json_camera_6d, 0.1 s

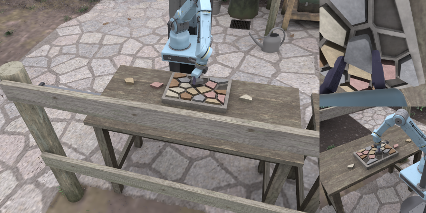R 239 -180 1755, -5 67 74, 54 -61 59, 51. Base. Camera 1184, -6 -72 -69
{"arm": {"position": [0.239, -0.180, 1.755], "rotation": [-0.842, -0.428, 0.328, 0.537, -0.605, 0.588], "gripper": 0.051}, "base": [0.000, 0.000, 0.000]}

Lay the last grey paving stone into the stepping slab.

{"arm": {"position": [0.240, -0.175, 1.761], "rotation": [-0.843, -0.427, 0.328, 0.536, -0.605, 0.589], "gripper": 0.041}, "base": [0.000, 0.000, 0.000]}
